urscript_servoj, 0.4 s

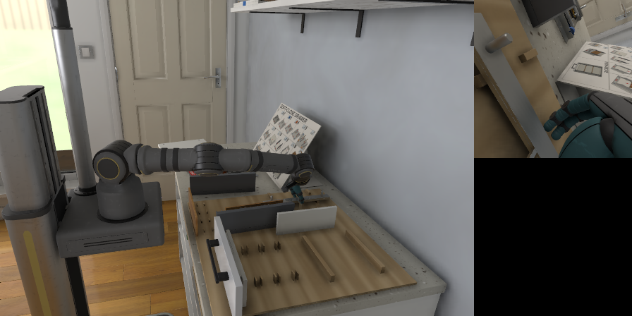R joints 21 83 58 37 -19 57 -103, 672 67 32, 34 0 -94, 0 100 0, 36, tips 12 15 104, 20 63 105, 6 63 105. Torso joints 493. Base. Camera 173 -939 627, 23 90 -37, 97 -24 2
servoj([0.3699, 1.4552, 1.0079, 0.6525, -0.3392, 0.9979, -1.7899])
rq_move(141)
set_thumb([0.012, 0.015, 0.104])
set_index([0.020, 0.063, 0.105])
set_middle([0.006, 0.063, 0.105])
set_torso([0.493])
set_base([0.000, 0.000, 0.0000])

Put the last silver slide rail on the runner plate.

servoj([0.3668, 1.4622, 1.0064, 0.6468, -0.3396, 0.9953, -1.7939])
rq_move(151)
set_thumb([0.013, 0.019, 0.104])
set_index([0.020, 0.061, 0.105])
set_middle([0.006, 0.061, 0.105])
set_base([0.000, 0.000, 0.0001])
